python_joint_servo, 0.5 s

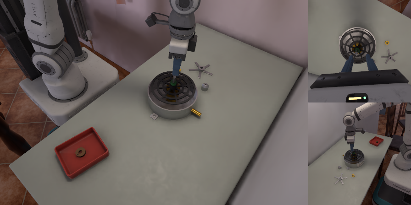R joints -29 8 107 0 65 1, 448 219 158, 1 0 -100, -48 88 0, 39. Torso joints 363. Camera 719 -205 604, -40 47 -79, 75 66 1
arm.servo_j([-0.515, 0.143, 1.867, -0.004, 1.129, 0.013])
arm.gripper.move(0.039)
torso.move(0.363)

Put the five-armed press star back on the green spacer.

arm.servo_j([-0.704, 0.292, 1.705, -0.004, 1.144, 0.201])
